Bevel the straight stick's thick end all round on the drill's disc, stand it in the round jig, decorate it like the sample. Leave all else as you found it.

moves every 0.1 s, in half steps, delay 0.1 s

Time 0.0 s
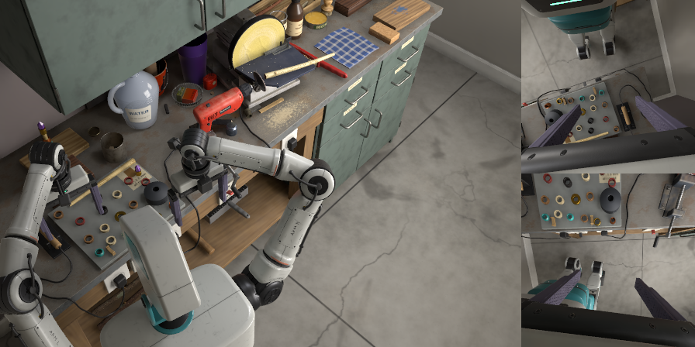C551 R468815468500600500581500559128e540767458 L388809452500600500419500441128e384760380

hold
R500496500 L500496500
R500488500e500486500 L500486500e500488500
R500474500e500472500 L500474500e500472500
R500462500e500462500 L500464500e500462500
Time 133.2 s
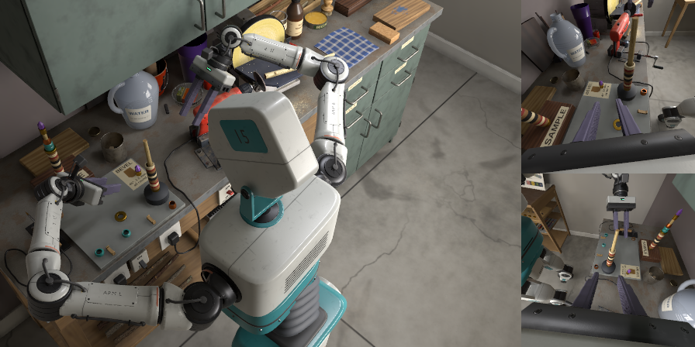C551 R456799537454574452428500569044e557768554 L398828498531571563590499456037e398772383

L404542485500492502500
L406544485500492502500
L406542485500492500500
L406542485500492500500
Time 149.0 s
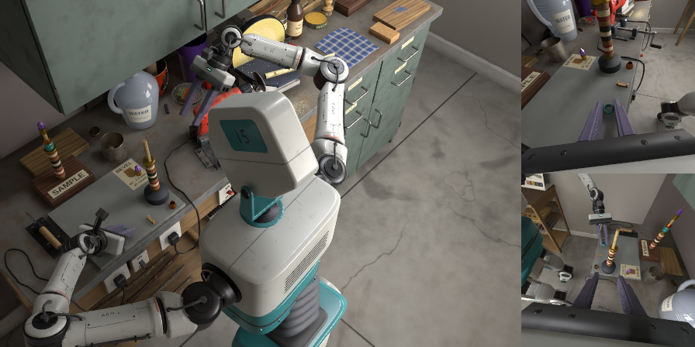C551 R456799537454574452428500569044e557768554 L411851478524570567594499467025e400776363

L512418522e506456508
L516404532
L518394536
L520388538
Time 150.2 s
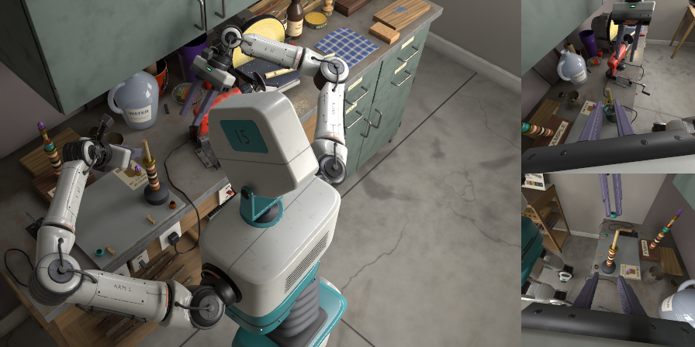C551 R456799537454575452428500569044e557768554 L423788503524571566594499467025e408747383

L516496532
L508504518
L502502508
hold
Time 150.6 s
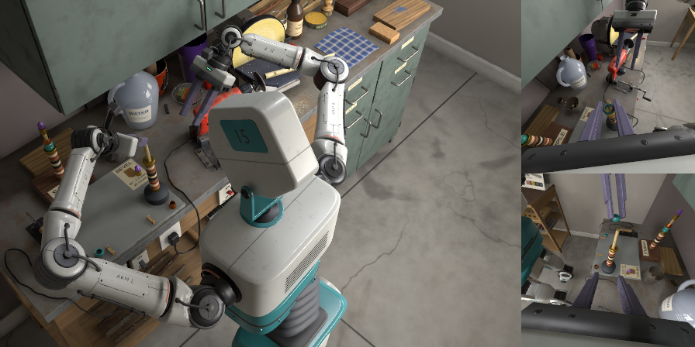C551 R456799537454575452428500569044e557768554 L425788507524571567594499467025e408746387

hold
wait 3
L506504512500500502500
L510508526
L512514532
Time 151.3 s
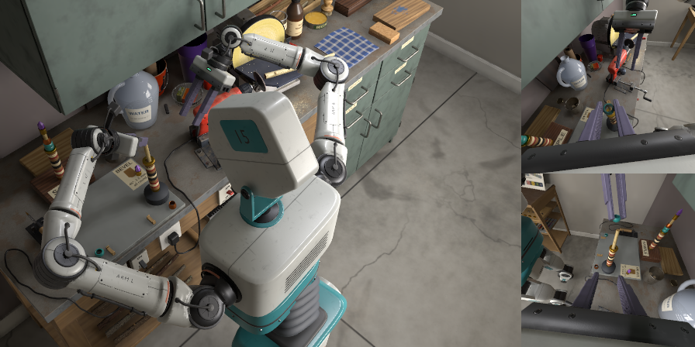C551 R456799537454575452428500569044e557768554 L426788508524570567594500467025e409746388

L512518528e506494528
L506526516
R500500500 L502536506
L500554500
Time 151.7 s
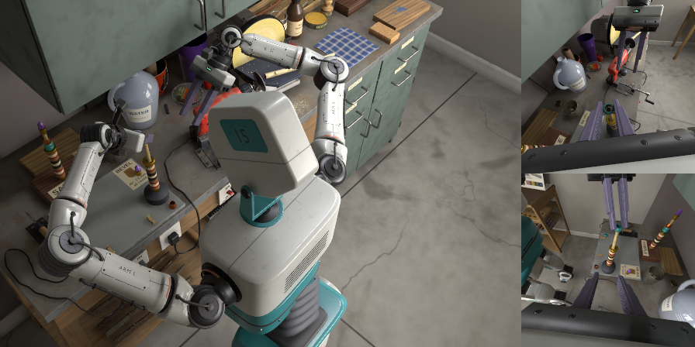C551 R456799537454574452428500569044e557768554 L428792514523571567594500467025e409745394

L498562500
L498564498
L500558498
L500544500
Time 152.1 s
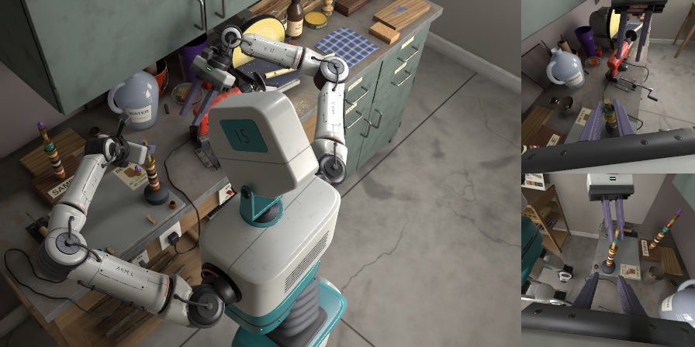C551 R456799537454574452428500569044e557768554 L428807514523571567594500467025e406750394

L500530500500500502511
L502516500
hold
L500500498
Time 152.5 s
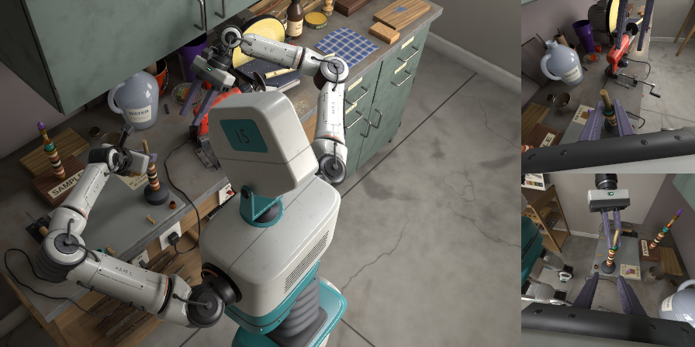C551 R456799537454574452428500569044e557768554 L428812514523571567594501467027e406751395

hold
hold
L498500498
L492496482
L484494460
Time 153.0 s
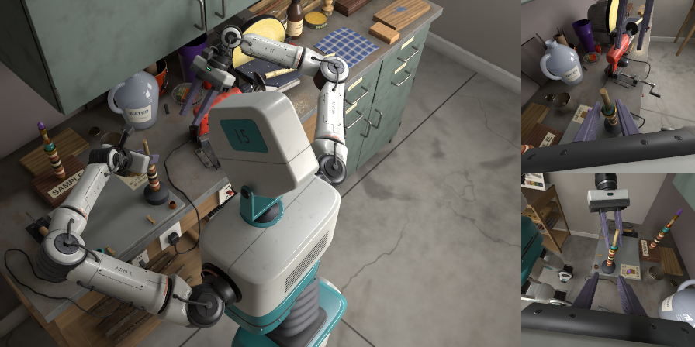C551 R456799537454574452428500569044e557768554 L427812513523571567594501467036e405751393

L475498438500502500500e493508438
L467508426500506498500
L459528424498512498500
L453550425498518500500
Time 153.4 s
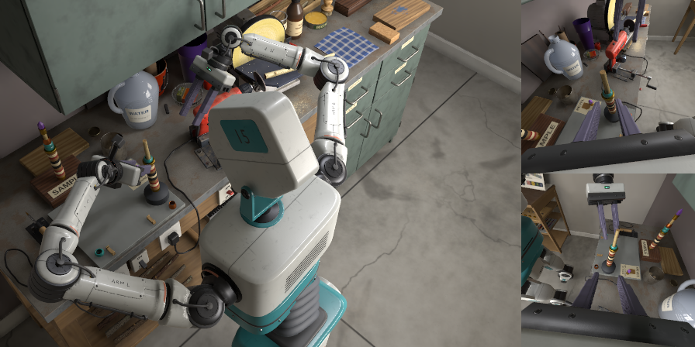C551 R456799537454574452428500569044e557768554 L421813499525570566593501464036e403757378

L449560427500522500500
L447562429500522500500
L447562429498520500500e494552460
L449562427498520500500e498542468
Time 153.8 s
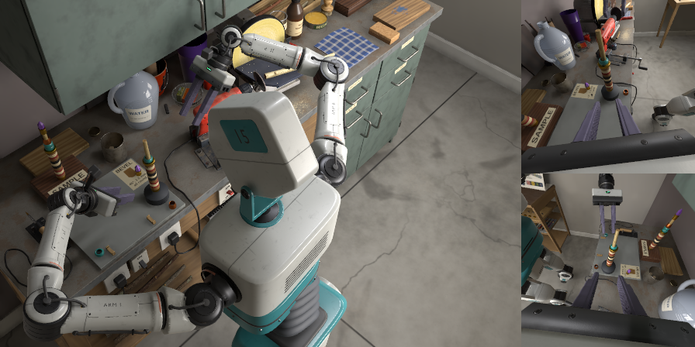C551 R456799537454574452428500569044e557768554 L410826483535571562587501450036e400771367

L449562427500522500500e500538472
L449562429500522500500
L451558433498520502500
L457550440498518502500
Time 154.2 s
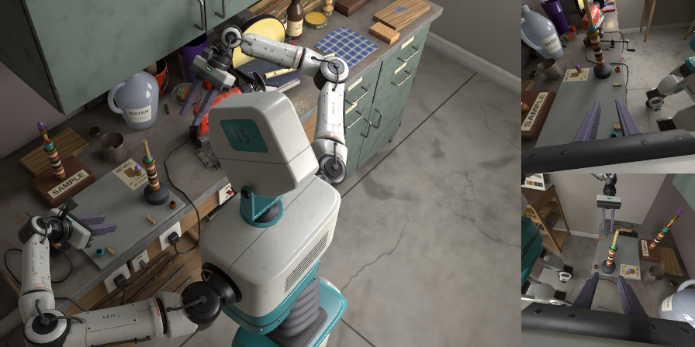C551 R456799537454574452428500569044e557768554 L400838469543570556579500439036e400778363

L466538456500514500500
L478526472500508500500
L490512486
L496504494
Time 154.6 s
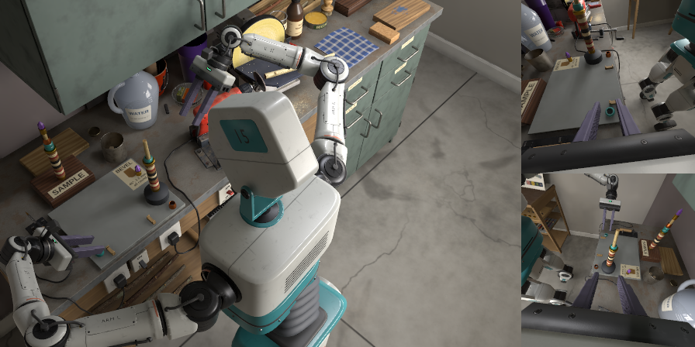C551 R455799537454575452428500569044e557768554 L393846459549570551572500431036e399783363

hold
hold
L500500500500502500500
L500500500
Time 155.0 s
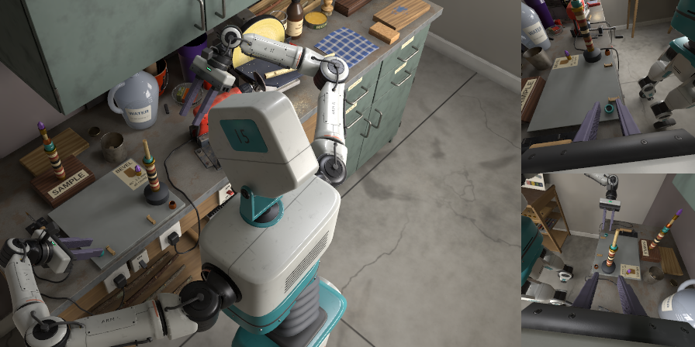C551 R456799537454574452428500569044e557768554 L392847458549571551572500430036e399783362

hold
L500504502
L504518506
L508534510
